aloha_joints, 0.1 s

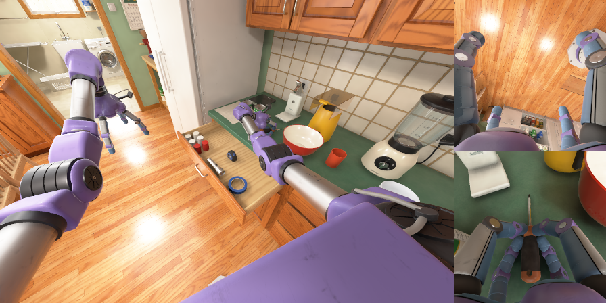R joints 56 11 33 -15 -104 -100, 735 -614 203, -7 -81 -59, -61 50 -62, 25, tips 0 -20 176, 17 0 174, 5 25 178, -25 -5 178. L joints 74 -6 40 59 -154 149, 779 202 374, -1 7 -100, -17 -98 -7, 195, tips 0 110 179, 110 0 179, 0 -110 179, -110 0 179. Camera 95 -32 791, 66 -28 -70, -39 -92 0
[1.299, -0.107, 0.693, 1.025, -2.684, 2.593, 1.00, 0.000, 0.110, 0.179, 0.110, 0.000, 0.179, 0.000, -0.110, 0.179, -0.110, 0.000, 0.179, 0.975, 0.195, 0.577, -0.262, -1.812, -1.743, 0.13, 0.000, -0.020, 0.176, 0.017, 0.000, 0.174, 0.005, 0.025, 0.178, -0.025, -0.005, 0.178]

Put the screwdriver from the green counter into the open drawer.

[1.299, -0.107, 0.694, 1.026, -2.685, 2.594, 1.00, 0.000, 0.110, 0.179, 0.110, 0.000, 0.179, 0.000, -0.110, 0.179, -0.110, 0.000, 0.179, 0.975, 0.195, 0.579, -0.262, -1.813, -1.743, 0.03, 0.000, -0.017, 0.174, 0.012, 0.000, 0.171, 0.000, 0.012, 0.171, -0.012, 0.000, 0.171]
